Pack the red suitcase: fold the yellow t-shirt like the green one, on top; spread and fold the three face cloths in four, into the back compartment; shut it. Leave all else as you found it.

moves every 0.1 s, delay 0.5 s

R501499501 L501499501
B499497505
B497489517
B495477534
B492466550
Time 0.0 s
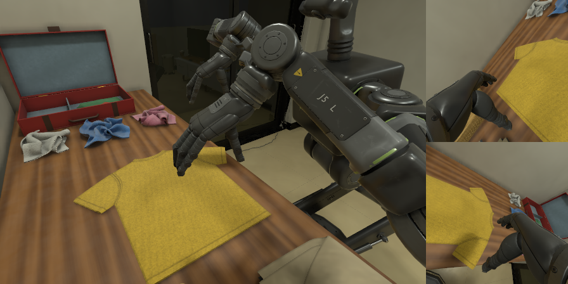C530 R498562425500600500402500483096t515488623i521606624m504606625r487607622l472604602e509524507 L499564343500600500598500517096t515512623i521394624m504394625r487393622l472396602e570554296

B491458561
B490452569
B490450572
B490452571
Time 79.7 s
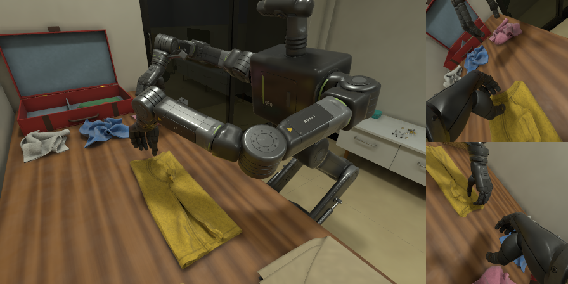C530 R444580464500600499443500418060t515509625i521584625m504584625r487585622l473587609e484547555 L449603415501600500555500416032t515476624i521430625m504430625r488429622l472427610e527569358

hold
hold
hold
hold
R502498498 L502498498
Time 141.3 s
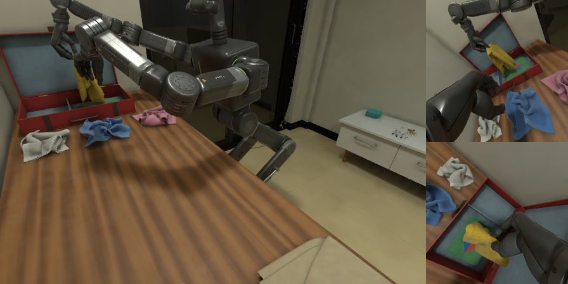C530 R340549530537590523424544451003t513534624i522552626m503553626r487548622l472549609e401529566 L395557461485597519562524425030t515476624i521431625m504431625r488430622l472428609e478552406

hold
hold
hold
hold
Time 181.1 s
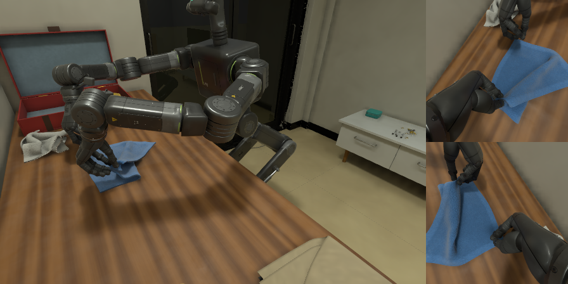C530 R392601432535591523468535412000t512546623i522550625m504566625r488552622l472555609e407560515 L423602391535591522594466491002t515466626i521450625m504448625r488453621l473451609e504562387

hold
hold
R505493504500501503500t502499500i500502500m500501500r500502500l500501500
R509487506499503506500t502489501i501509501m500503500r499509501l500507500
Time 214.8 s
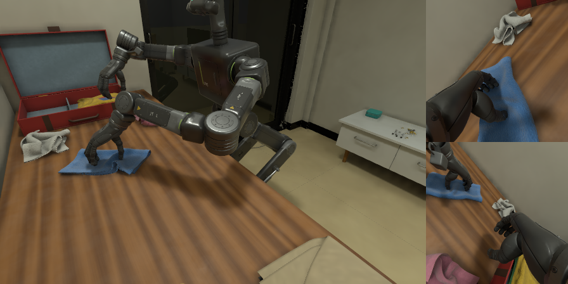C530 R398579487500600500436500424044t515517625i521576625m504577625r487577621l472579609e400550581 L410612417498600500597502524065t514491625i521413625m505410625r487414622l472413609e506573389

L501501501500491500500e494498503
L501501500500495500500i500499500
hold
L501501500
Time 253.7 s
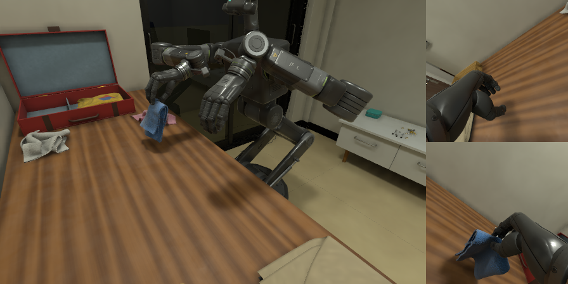C530 R447572448457585471429448452006t514534624i521556626m503556626r487549622l473550610e441547540 L501569392493600493572510569036t515479624i521428625m504428625r488427622l473425609e594556405

R477487532e492496536
R477489532500501500500e494496535
R480491530
R485494524
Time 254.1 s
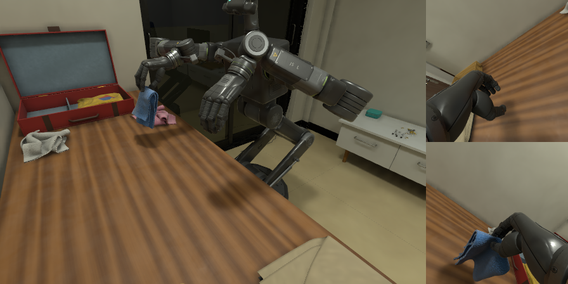C530 R438563457456585471429448453006t514534624i521556626m503556626r487549622l473550610e436543552 L501569392493599493572510569036t515479624i521428625m504428625r488427622l473425609e594556405

R491497516
hold
hold
hold
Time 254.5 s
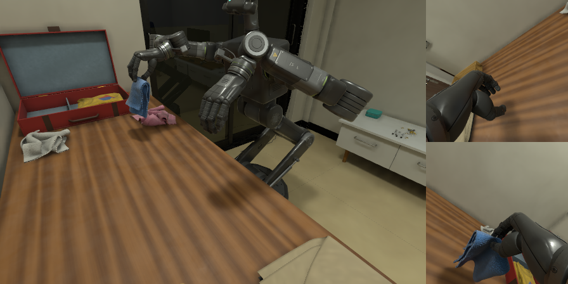C530 R428558469456585471428448454006t514534624i521556626m503556626r487549622l473550610e433541566 L501569392493600493572510569036t515479624i521428625m504428625r488427622l473425609e594556405

hold
hold
hold
hold
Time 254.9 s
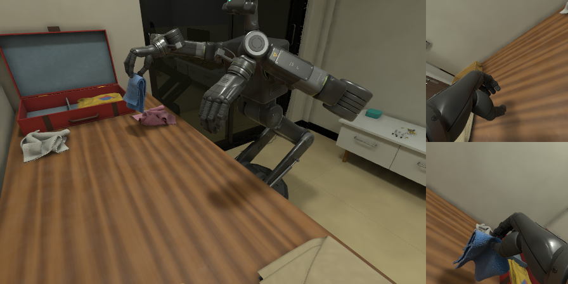C530 R424557476456585472428448454006t514534624i521555626m503556626r487549622l473550610e432542574 L501569392493600493572510569036t515479624i521428625m504428625r488427622l473425609e594556405

hold
hold
hold
hold
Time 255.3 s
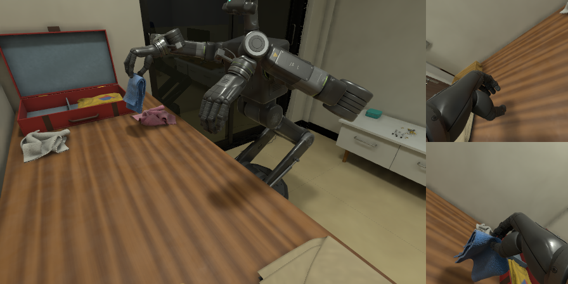C530 R424557476456585472428448454006t514534624i521555626m503556626r487549622l473550610e432542574 L501569392493600493571510569036t515479624i521428625m504428625r488427622l473425609e594556405

hold
hold
hold
hold
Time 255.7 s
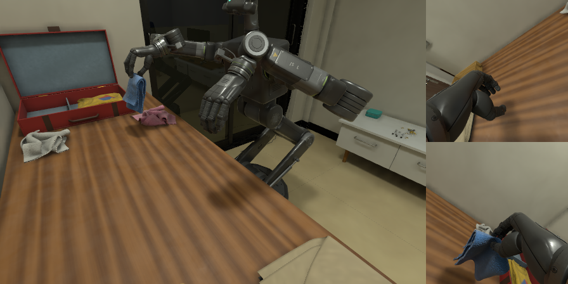C530 R424557476456585472428448454006t514534624i521555626m503556626r487549622l473550610e432542574 L501569392493600493572510569036t515479624i521428625m504428625r488427622l473425609e594556405

hold
hold
hold
hold
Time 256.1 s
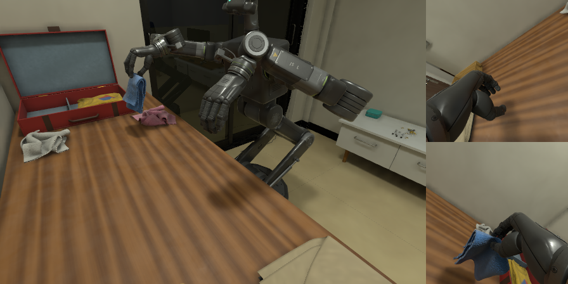C530 R424557476456585472428448454006t514534624i521555626m503556626r487549622l473550610e432542574 L501569392493600493572510569036t515479624i521428625m504428625r488427622l473425609e594556405

hold
hold
hold
hold
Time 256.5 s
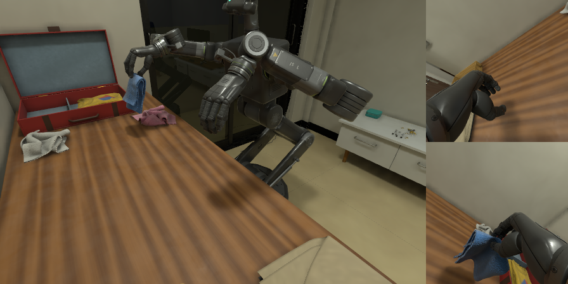C530 R424557476456585472428448454006t514534624i521555626m503556626r487549622l473550610e432542574 L501569392493600493572510569036t515479624i521428625m504428625r488427622l473425609e594556405

hold
hold
hold
hold
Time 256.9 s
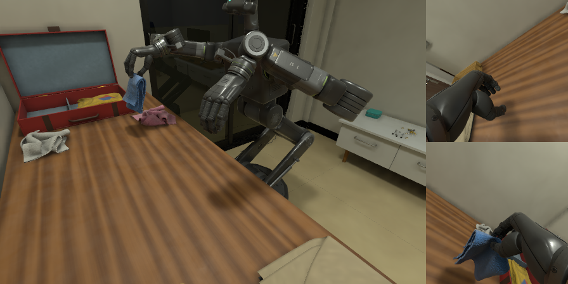C530 R424557476456585472428448454006t514534624i521555626m503556626r487549622l473550610e432542574 L501569392493600493572510569036t515479624i521428625m504428625r488427622l473425609e594556405

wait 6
B505500500
B515499500
B529498499
B542496498
B552496498
B555496498
R499499501 B555496498
B551496498
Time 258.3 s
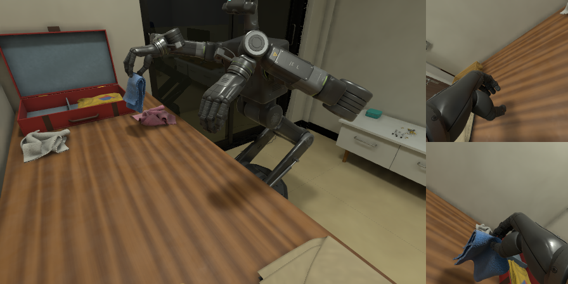C530 R423556475456585471429447454006t514535624i521556626m503556626r487549622l473550610e430542572 L500568391492599493571511569036t515479624i521428625m504428625r488427622l473425609e592556404

B542497499
B530498499
B517498500
hold
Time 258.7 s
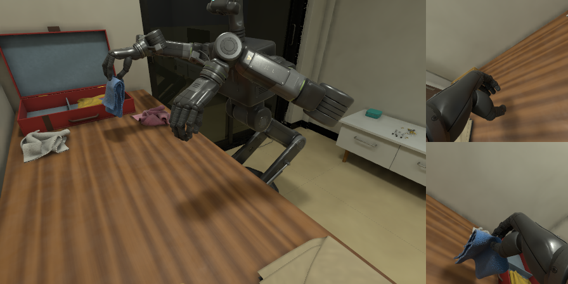C530 R407557467456585472428448454006t514534624i521555626m503556626r487549622l473550610e413542564 L484569383493600493572510569036t515479624i521428625m504428625r488427622l473425609e574556394

hold
hold
hold
hold
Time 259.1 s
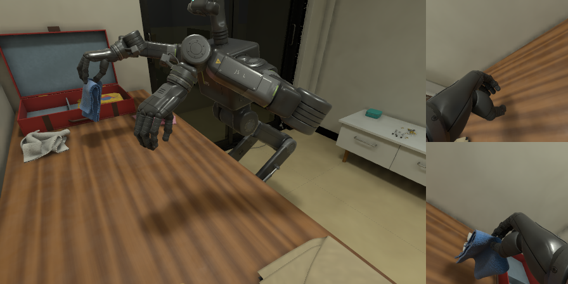C530 R388557458456585472428448454006t514534624i521555626m503556626r487549622l473550610e398542556 L464569373493600493572510569036t515479624i521428625m504428625r488427622l473425609e558556386

hold
hold
hold
hold
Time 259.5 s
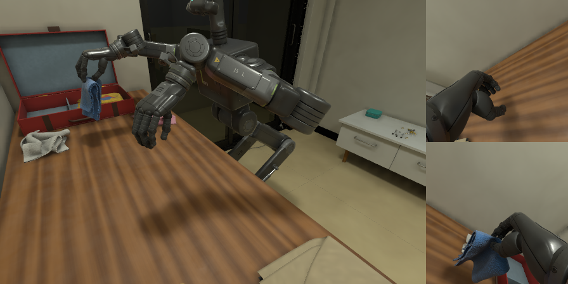C530 R388556458456585472428447455006t514534624i521555626m503556626r487549622l473550610e396542555 L464568373492599493572510569036t515479624i521428625m504428625r488427622l473425609e557556385

hold
hold
hold
hold
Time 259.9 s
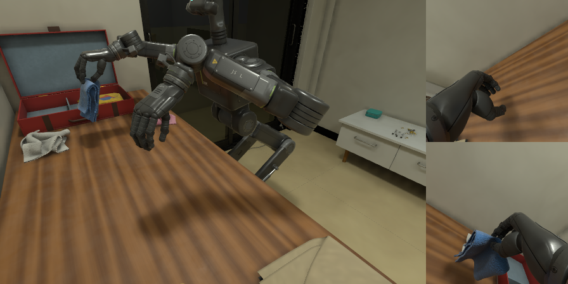C530 R387557457456585472428448454006t514534624i521555626m503556626r487549622l473550610e396542555 L463569373493600493572510568036t515479624i521428625m504428625r488427622l473425609e557556385

hold
hold
R499499502
R491498506
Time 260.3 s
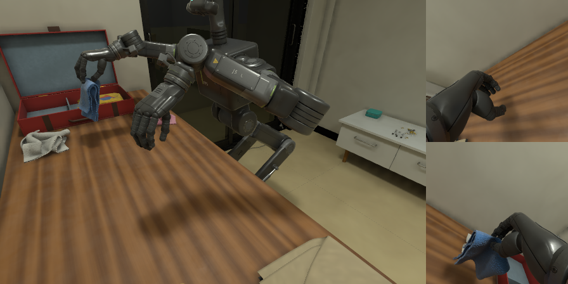C530 R387557457456585472428448454006t514534624i521555626m503556626r487549622l473550610e396542555 L463569373493600493572510569036t515479624i521428625m504428625r488427622l473425609e557556385

R481498510
R470497516
R462497520
R458497522e501504530
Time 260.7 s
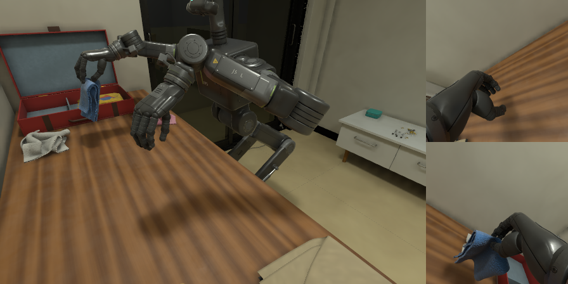C530 R387557457456585472428448454006t514534624i521555626m503556626r487549622l473550610e396542555 L463569373493600493572510569036t515479624i521428625m504428625r488427622l473425609e557556385

R458497523e502504529
R459497523e503503527
R459498524
R459499525
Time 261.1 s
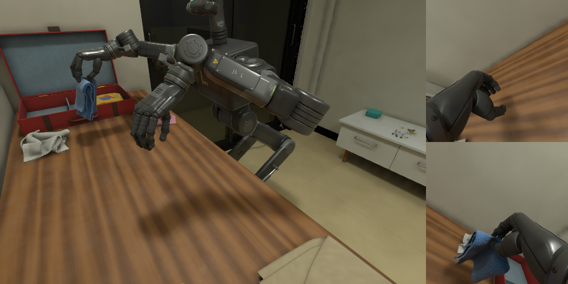C530 R380556460456585472428448454006t514534624i521555626m503556626r487549622l473550610e396543560 L464569373493600493572510569036t515479624i521428625m504428625r488427622l473425609e557556385

R460499526
R461498526
R461499527
R461499527e504500514
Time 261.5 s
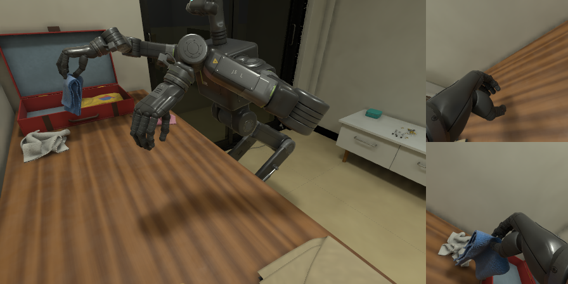C530 R364555469456585472428448454006t514534624i521555626m503556626r487549622l473550610e397545571 L463569373493600493572510569036t515479624i521428625m504428625r488427622l473425609e557556385

R461500528
R462499528
R462501528
R463501528
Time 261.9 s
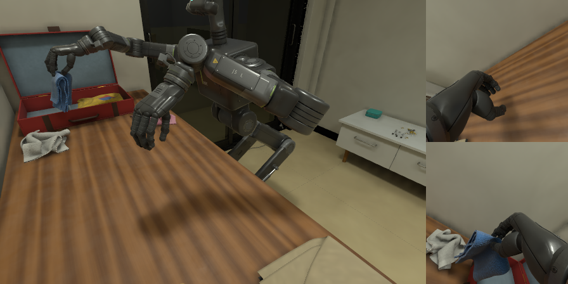C530 R348555478456585472428448454006t514534624i521555626m503556626r487549622l473550610e398547580 L463569373493600493572510569036t515479624i521428625m504428625r488427622l473425609e557556385

R465501528
R471500524
R480500518e501498502
R490499509
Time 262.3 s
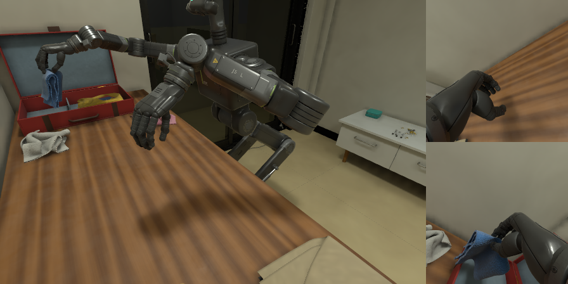C530 R332556489456585472428448454006t514534624i521555626m503556626r487549622l473550610e400548585 L463569373493600493572510569036t515479624i521428625m504428625r488427622l473425609e557556385

hold
R501498500
hold
hold
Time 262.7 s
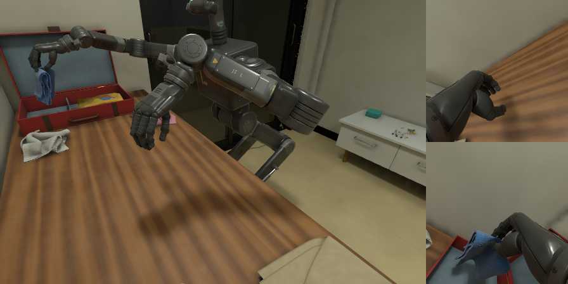C530 R319557498456585472428448454006t514534624i521555626m503556626r487549622l473550610e400549587 L463569373493600493572510569036t515479624i521428625m504428625r488427622l473425609e557556385

hold
hold
hold
R502499500
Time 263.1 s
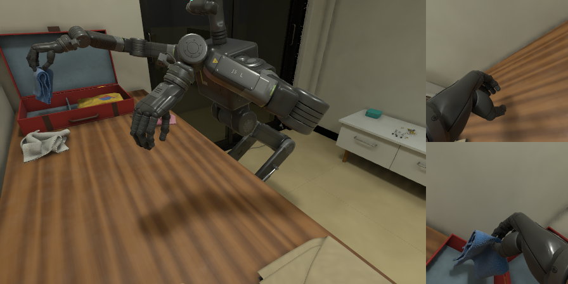C530 R315557502456585472428448455006t514534624i521555626m503556626r487549622l473550610e401548587 L463569373493600493572510569036t515479624i521428625m504428625r488427622l473425609e557556385

R502499500500499500500
hold
hold
hold
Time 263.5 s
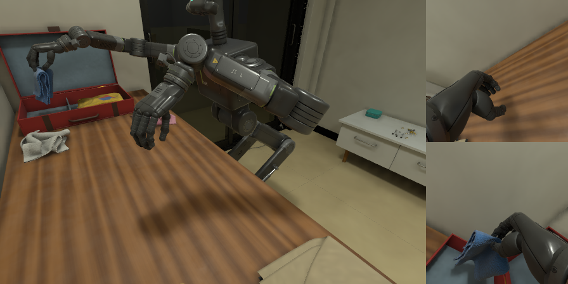C530 R315557502456585472428448455006t514534624i521555626m503556626r487549622l473550610e401548587 L463569373493600493572510569036t515479624i521428625m504428625r488427622l473425609e557556385

hold
hold
hold
hold
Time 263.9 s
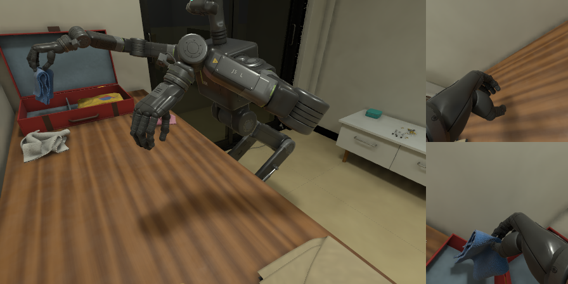C530 R315557501456585472428448454006t514534624i521555626m503556626r487549622l473550610e401548587 L463569373493600493572510569036t515479624i521428625m504428625r488427622l473425609e557556385

hold
hold
hold
hold
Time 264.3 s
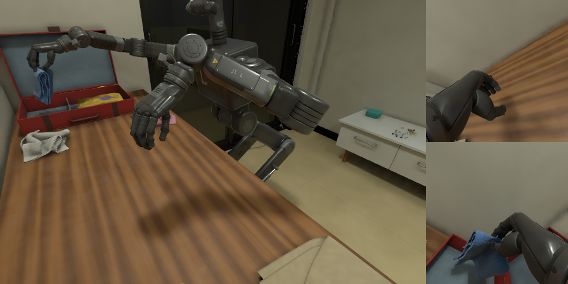C530 R315557501456585472428448454006t514534624i521555626m503556626r487549622l473550610e401548587 L463569373493600493572510569036t515479624i521428625m504428625r488427622l473425609e557556385

hold
hold
hold
hold
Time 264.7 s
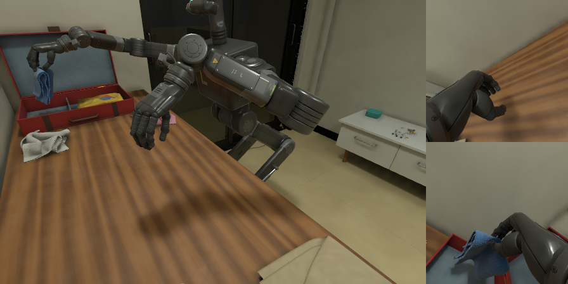C530 R315557501456585472428448454006t514534624i521555626m503556626r487549622l473550610e401548587 L463569373493600493572510569036t515479624i521428625m504428625r488427622l473425609e557556385

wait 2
R495499503
R488499506499500501500
R480500509499500502500
R476502511499500502500
R474503512499501502500
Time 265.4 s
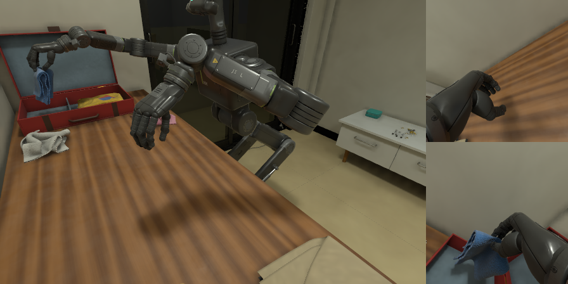C530 R315557501456585472428448454006t514534624i521555626m503556626r487549622l473550610e401548587 L463569373493600493572510569036t515479624i521428625m504428625r488427622l473425609e557556385

R474505513498501503500
R475507512498500503500
R475509512498500503500
R476511510498500503500
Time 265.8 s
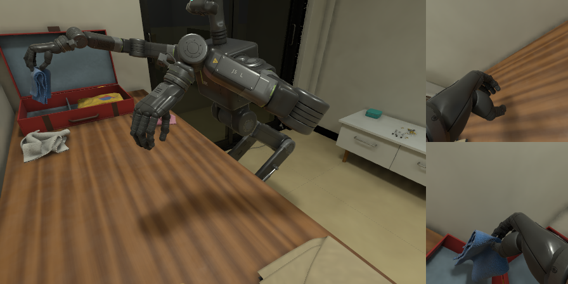C530 R310557504455585471429447454006t514535624i521555626m503556626r487549622l473550610e400548586 L463569373493600493572510569036t515479624i521428625m504428625r488427622l473425609e557556385

R477514508498500503500
R480517506498500504500
R483522504498500504500
R488525503498500503500
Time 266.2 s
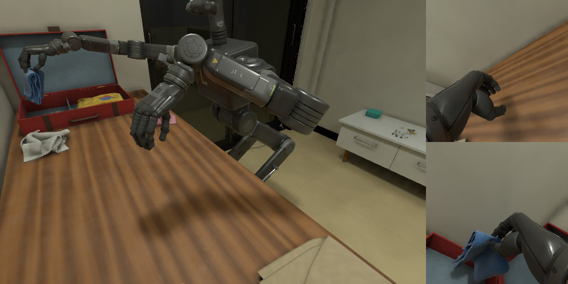C530 R299560508453583469430444456006t514535624i521556626m503556626r487549622l473550610e399550582 L463569373493600493572510569036t515479624i521428625m504428625r488427622l473425609e557556385

R491527503498501503500
R495528501
R498528501499500502500
R500528501499500502500e501514498
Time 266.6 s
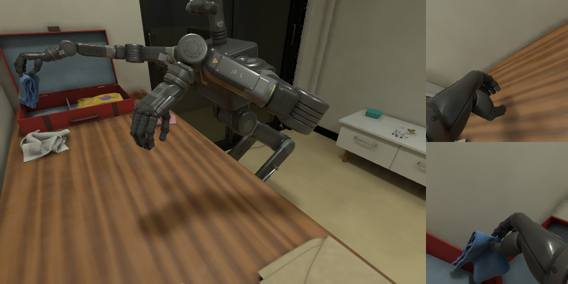C530 R290566511449580467433440457006t514535624i521556626m503556626r487549622l473550610e397554576 L463569373493600493572510569036t515479624i521428625m504428625r488427622l473425609e557556385

R503528502
R509524506
R516519510
R521516514
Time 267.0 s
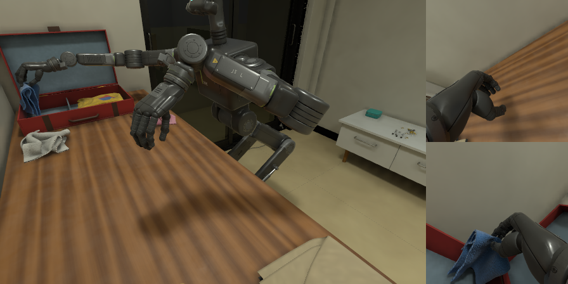C530 R286577511447577466435437459006t514535624i522556626m503556626r487549622l473550610e397560573 L463569373493600493572510569036t515479624i521428625m504428625r488427622l473425609e557556385

R523515514500500499500
R523516513501500497500
R522516512502500496500
R521517512504500495500
